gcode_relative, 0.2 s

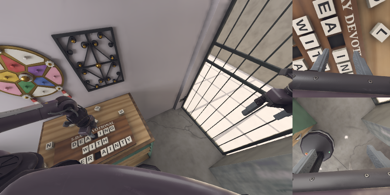R 402 -418 380, 0 0 -100, 0 -100 0, 110. L 317 390 90, 0 0 -100, 97 25 0, 52. Base. Camera 130 12 725, 64 10 -76, 16 -99 0

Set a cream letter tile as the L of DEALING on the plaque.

T1 G91 G1 X0.4 Y0.3 Z0.0
T2 G91 G1 X36.0 Y27.7 Z-2.8 A0.0 B-0.4 C-12.3 S52.0
